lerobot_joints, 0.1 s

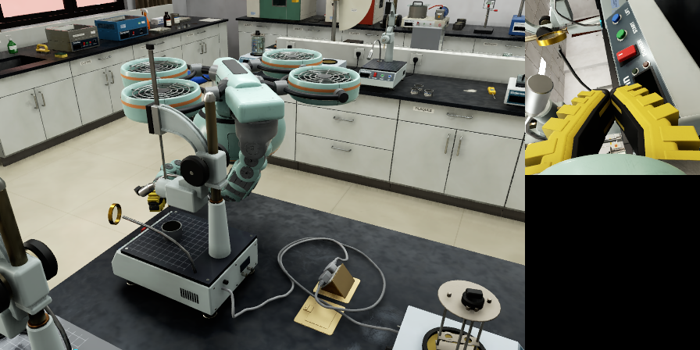R joints 117 10 20 19 128 -36 -161, 196 -334 136, 94 -32 -8, -6 6 -100, 0. Torso joints 478. Camera 1485 -333 879, -86 24 -46, 28 96 -1
{"j1.pos": 117.5, "j2.pos": 9.7, "j3.pos": 20.4, "j4.pos": 18.7, "j5.pos": 128.1, "j6.pos": -36.5, "j7.pos": -161.5, "grip.pos": 0, "t1.pos": 477.8}

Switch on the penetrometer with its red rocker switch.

{"j1.pos": 113.6, "j2.pos": 10.2, "j3.pos": 18.4, "j4.pos": 18.3, "j5.pos": 124.3, "j6.pos": -36.1, "j7.pos": -163.7, "grip.pos": 0, "t1.pos": 477.8}
